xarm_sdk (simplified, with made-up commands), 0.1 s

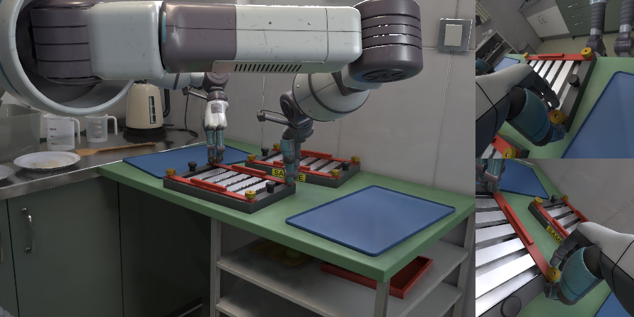R 747 -107 57, 0 0 -100, 79 61 0, 35, tips 22 30 153, 30 86 155, 6 86 155. L 715 177 60, 0 1 -100, 57 82 1, 35, tips 21 -30 153, 30 -86 154, 6 -86 154. Base. Camera -315 -945 477, 69 67 -27, 71 -71 2
right.set_servo_cartesian([747.1, -106.6, 56.9, -179.9, 0.2, 127.6])
right.set_gripper_position(251)
right.move_thumb(21.6, 30.4, 152.9)
right.move_index(30.0, 85.9, 154.7)
right.move_middle(5.7, 85.8, 154.8)
left.set_servo_cartesian([715.4, 177.4, 59.7, 179.4, -0.3, 145.2])
left.set_gripper_position(251)
left.move_thumb(21.4, -30.4, 153.1)
left.move_index(30.4, -85.8, 154.5)
left.move_middle(6.2, -86.3, 154.0)
base.move(0.0, 0.0, 0.0)

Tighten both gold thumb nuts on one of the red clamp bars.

right.set_servo_cartesian([748.7, -107.2, 57.0, -180.0, -0.2, 140.1])
right.set_gripper_position(252)
right.move_thumb(21.6, 29.5, 153.5)
right.move_index(30.0, 86.1, 154.0)
right.move_middle(5.7, 85.7, 154.9)
left.set_servo_cartesian([714.6, 178.1, 58.7, 180.1, -0.2, 157.4])
left.move_thumb(21.2, -30.2, 153.1)
left.move_index(30.4, -85.9, 154.5)
left.move_middle(6.2, -86.1, 154.0)
base.move(0.0, 0.1, 0.0)
